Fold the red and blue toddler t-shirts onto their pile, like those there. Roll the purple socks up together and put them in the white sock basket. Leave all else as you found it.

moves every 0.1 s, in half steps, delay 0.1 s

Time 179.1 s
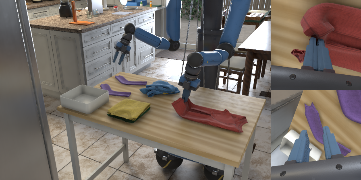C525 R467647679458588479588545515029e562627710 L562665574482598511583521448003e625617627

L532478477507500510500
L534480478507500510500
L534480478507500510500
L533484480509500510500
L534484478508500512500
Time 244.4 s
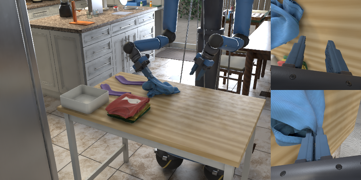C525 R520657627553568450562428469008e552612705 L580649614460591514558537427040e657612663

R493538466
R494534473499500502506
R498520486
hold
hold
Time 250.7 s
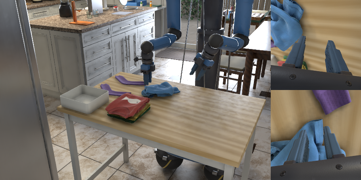C525 R516674655500600501548499588032e565611718 L580649614460591514558537427040e657612663

hold
R497512497
R496524494
R496524494
R498522495
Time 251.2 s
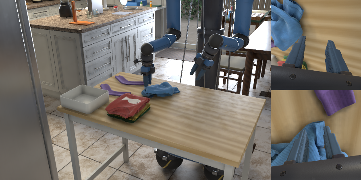C525 R516678654500600500548500588032e564611717 L580649614460591514558537427040e657612663

R501520498
R500518500
hold
hold
L500500500
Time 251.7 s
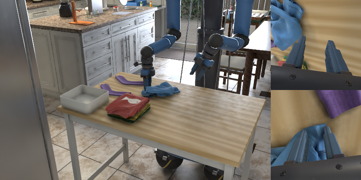C525 R516681654500600500548500588032e563611717 L580649614460591514558537427040e657612663

hold
hold
R499504502500498500495
hold
hold
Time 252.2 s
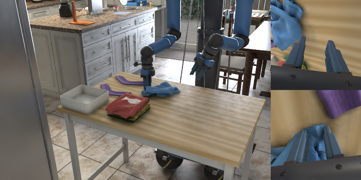C525 R515681654500600500547500588032e563611717 L580649614460591514558537427040e657612663

hold
hold
hold
R501504503503502499496
hold
R500504500
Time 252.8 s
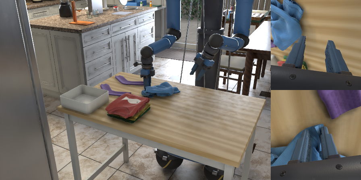C525 R515681654500600500548500588023e563611717 L580649614460591514558537427040e657612663

R500504500500500500495
hold
hold
R501504503503500499495
hold
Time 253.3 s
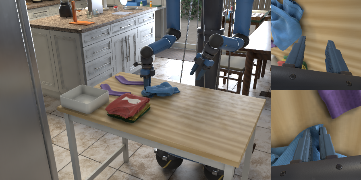C525 R515681654500600499548500588013e563611717 L580649614460591514558537427040e657612663

R500504500
R500504500500500500496
hold
hold
R501504503502498501497
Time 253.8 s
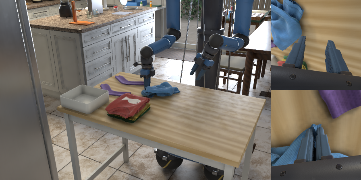C525 R515681653500600499548500588009e563611717 L580649614460591514558537427040e657612663

hold
R500504500501500498503
R500504500501500498495
hold
hold
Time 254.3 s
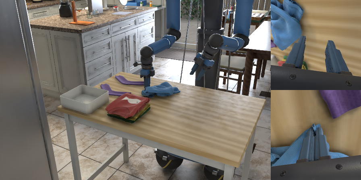C525 R515681653500600500547500588004e563611716 L580649614460591514558537427040e657612663

hold
hold
hold
hold
R500504500
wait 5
R500500500 L502498496497500501500
R500480500495500502500 L515494487492504503500
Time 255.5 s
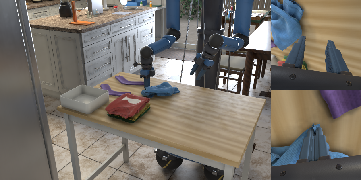C525 R515681653500600500547500588004e563611716 L580649614460591514558537427040e657612663

R501458498490500507500 L529490478488510508500
R503444497488500508500 L535488476485514509500
R506440496489500506500 L535488476485514509503
R506438492485502504500 L533490475485512509500
R507438485481502503500 L531492474485510509500
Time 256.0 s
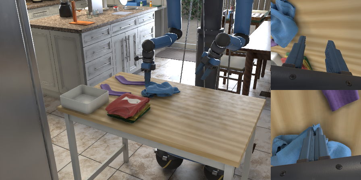C525 R516670652496600492547509588004e566611721 L587647608455589508549532419040e659611667

R510436478479502502500 L530490476486510507500
R515432472479502502500 L529490478488512508500
R520430465479500502500 L529490478488512508500
R522430461479500504500 L527490479488510508500
R523430458479502504500 L527492479486510507500
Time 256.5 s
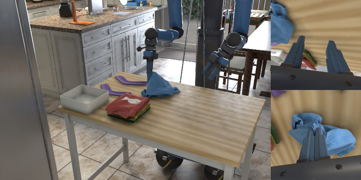C525 R519652646493596474548527584004e569610725 L595644602449586502537525411043e659611671

R524432456479502502500 L527492479486510507503
R524432456479500502500 L526492481488510508500
R525432459479500502500 L523492482489510506500
R525434459479500502500 L521494483489508504500
R525434459482496501500 L520494485491508505500
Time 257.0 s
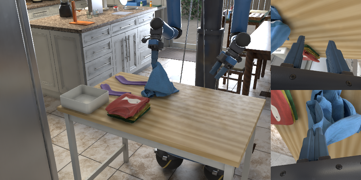C525 R526633634490589456548543576004e566610726 L603642596443582498527516405043e656610673

R527434459483494499500 L522492486493508506500
R528436458483496499500 L523492484491506505500
R528436456482496501500 L521494483491506505500
R531436455480494500500 L520494485492506503500
R533436456481494498500 L517494486492506503500
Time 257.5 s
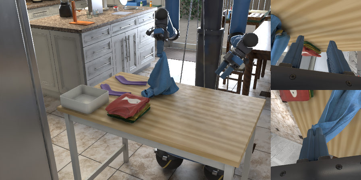C525 R534613621491580440545557569004e561611718 L609640592438578495519508402046e654611672

R533438456483496499500 L517494486493506506503
R534438454483496499500 L517494486493508506500
R535438452483494499500 L516494488491508505500
R535438450482494501500 L516494488492506503500
R538438449480496500500 L516494488492506503500
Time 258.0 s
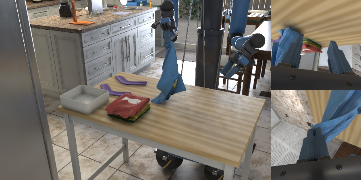C525 R542598610495570429543566562004e557612708 L613638588434575494513502401049e652611670

R538438449481496498500 L516494489491506505500
R538440449483494499500 L515496491493506506500
R541440448482494501500 L513496490493506506500
R540444450482496501500 L511496490494506504500
R525464469 L507498494495504502500
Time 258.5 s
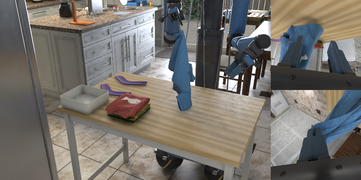C525 R553581596498557418540576552004e557610693 L617637585431572492507496400049e651611668

R509488491496498498500
hold
hold
hold
hold
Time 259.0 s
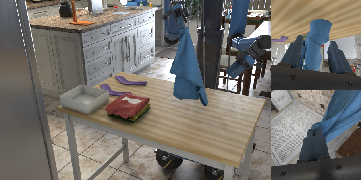C525 R556576592500553415540578549004e557610689 L618637584430571492505493400049e651611667

hold
hold
hold
hold
hold
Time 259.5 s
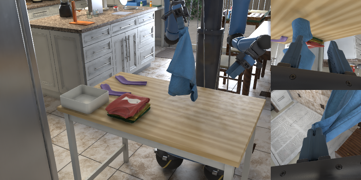C525 R556577592500553415540578549004e557610689 L618637584430571492505493400049e651611667

hold
hold
hold
hold
hold
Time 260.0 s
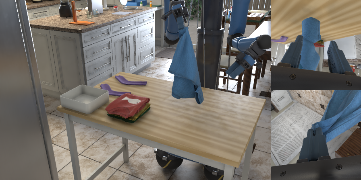C525 R556577592500553415540578549004e557610689 L618637584430571492505493400049e651611667

hold
hold
hold
hold
hold
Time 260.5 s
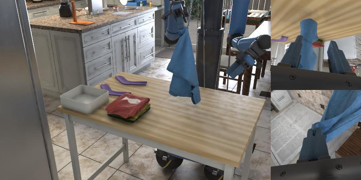C525 R556577592500553415540578549004e557610689 L618637584430571492505493400049e651611667

hold
hold
hold
hold
hold
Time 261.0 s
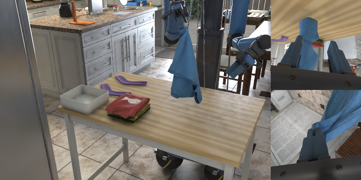C525 R556577592500553415540578549004e557610689 L618637584430571492505493400049e651611667

hold
hold
hold
hold
hold
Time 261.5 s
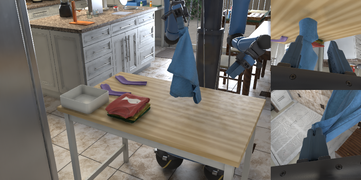C525 R556577592500553415540578549004e557610689 L618637584430571492505493400049e651611667

hold
hold
hold
hold
hold
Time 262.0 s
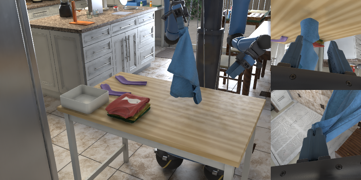C525 R556577592500553415540578549004e557610689 L618637584430571492505493400049e651611667

hold
hold
hold
hold
hold
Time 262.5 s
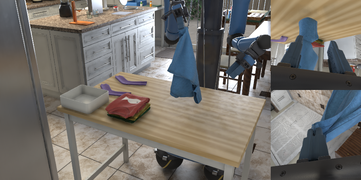C525 R556577592500553415540578549004e557610689 L618637584430571492505493400049e651611667

hold
hold
hold
hold
hold
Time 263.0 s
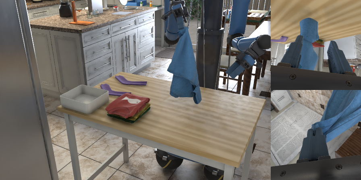C525 R556577592500553415540578549004e557610689 L618637584430571492505493400049e651611667

hold
R498498499498502499500
R496490500499508488500
R493482501499514478500
R493478501500518471500
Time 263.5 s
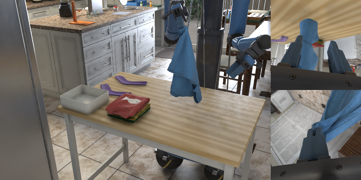C525 R555575592499553415546575547004e557609688 L618637584430571492505493400049e651611667

R494478499500518471500
R494480499500518471500
R494482499500518471500
R495486502500518470500
R495488502500518470500
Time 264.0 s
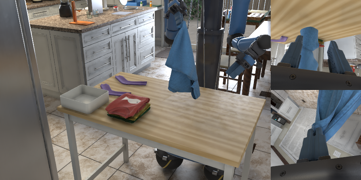C525 R554570592499553415572559536004e556608682 L618637584430571492505493400049e651611667

R496490500500520470500
R498492499499520469500
R498494499499520469500
R497496501499520469500
R497494501500520470500
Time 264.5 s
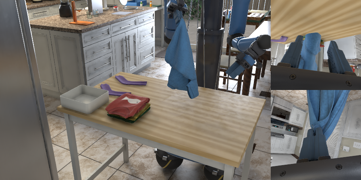C525 R553568592499553415592535521003e556607680 L618637584430571492505493400049e651611667

R497494501500520470500
R497494501499520469500
R497496501499518469500
R498496499500518470500
R498494499501520468500
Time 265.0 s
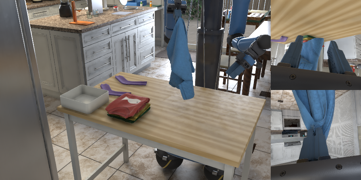C525 R552567592499553415600503501003e555607678 L618637584430571492505493400049e651611667

R497494501499520467500
R497496501499520469500
R497496501500520470500
R499496502500520470500
R500496500499520469500
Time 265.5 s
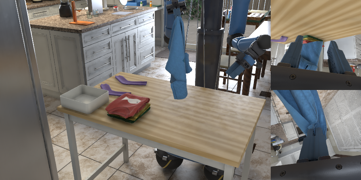C525 R551566592499553415596476484003e555606677 L618637584430571492505493400049e651611667

R498496499499520469500
R497496501499518469500
R497498501499518469500
R500498500501520468500
R500496500501520468500
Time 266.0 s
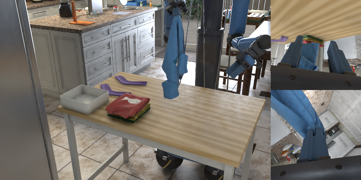C525 R551565592499552415580449468003e555606677 L618637584430571492505493400049e651611667

R500496500499520469500
R497496501499520469500
R499498502500520470500
R500498500500520470500
R500498500499518469500
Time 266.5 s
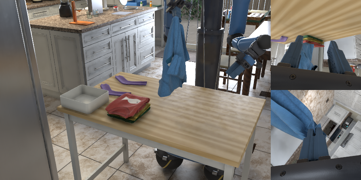C525 R551564592499553415554429455003e554606676 L618637584430571492505493400049e651611667

R500498500499518469500
R499498502500520470500
R499498502500520470500
R500498500499520469500
R500500500499520467500
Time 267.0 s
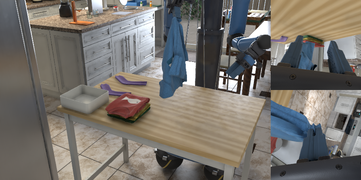C525 R550564592499553415522417448003e554605675 L618637584430571492505493400049e651611667

R500500500501520468500
R500498500500518471500
R500498500499510482500
hold
hold
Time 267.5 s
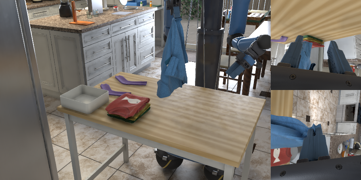C525 R550564592499553415494415447003e554605675 L618637584430571492505493400049e651611667

hold
hold
hold
R499500502500502500500
hold
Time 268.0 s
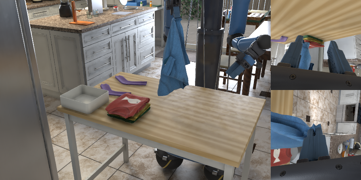C525 R550564592499553415494415447003e554605675 L618637584430571492505493400049e651611667

hold
hold
hold
hold
hold
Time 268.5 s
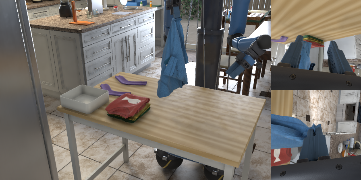C525 R550564592498553415494415447003e554605675 L618637584430571492505493400049e651611667

hold
hold
hold
hold
hold
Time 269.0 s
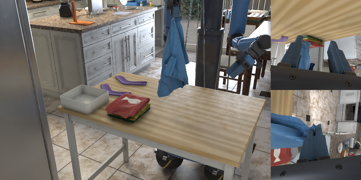C525 R550564592498553415494415447003e554605675 L618637584430571492505493400049e651611667

hold
hold
hold
hold
hold
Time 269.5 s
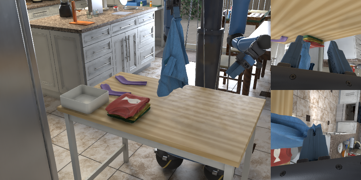C525 R550564592498553415494415447003e554605675 L618637584430571492505493400049e651611667

hold
hold
hold
hold
hold
hold
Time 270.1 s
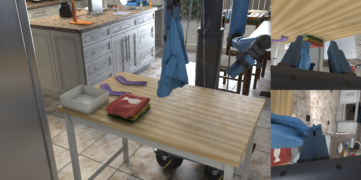C525 R550564592498553415494415447003e554605675 L618637584430571492505493400049e651611667

hold
hold
hold
hold
R504502486 L494478504499494506500
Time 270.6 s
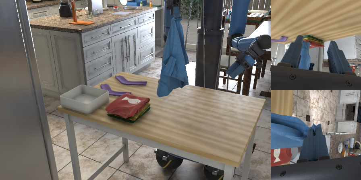C525 R550564592498553415494415447003e554605675 L618637584430571492505493400049e651611667

R508506473 L489458506500488511496
R509508469 L484452506501486513500
R509506471 L484454506500484515495
R510506474 L485456504498484514500
R508506477 L488470503498490510500
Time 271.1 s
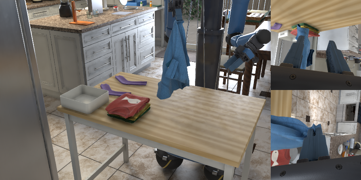C525 R552566585498553415494415447003e555605673 L615626586424563483518494402044e651611672

R504502486 L493488501
hold
R500500500 L500500500
hold
hold
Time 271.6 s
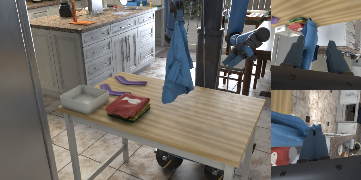C525 R553567582498553415494415447003e556604673 L614623586423561480521494402044e650610674

hold
hold
hold
hold
hold
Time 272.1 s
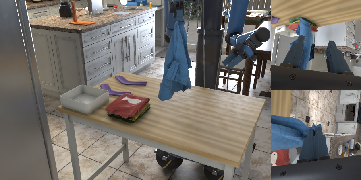C525 R553567582498553415494415447003e556604673 L614623586423560480521494402044e650610674

hold
hold
hold
hold
hold
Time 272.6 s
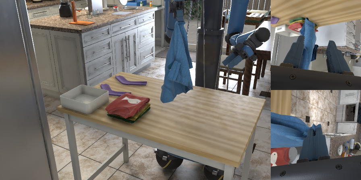C525 R553567582498553415494415447003e556604673 L614623586423560480521494402044e650610674

hold
hold
hold
hold
hold
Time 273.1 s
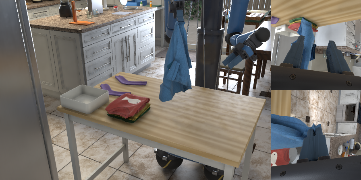C525 R553567582498553415494415447003e556604673 L614623586423561480521494402044e650610674

hold
hold
hold
hold
hold
